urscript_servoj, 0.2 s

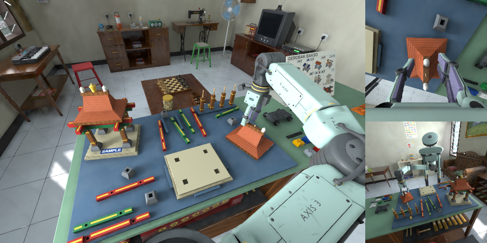R joints 70 101 -85 74 -80 98 -33, 737 -323 130, 0 0 -100, 61 -79 0, 54. Torso joints 610. Base. Camera 240 -5 567, 75 -4 -66, -6 -100 0
servoj([1.2237, 1.7674, -1.4856, 1.2882, -1.4010, 1.7044, -0.5709])
rq_move(140)
set_torso([0.610])
set_base([0.000, 0.000, 0.0000])

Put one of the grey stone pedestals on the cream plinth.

servoj([1.2223, 1.7741, -1.4811, 1.2835, -1.3964, 1.7110, -0.5725])
set_base([0.000, 0.000, 0.0002])
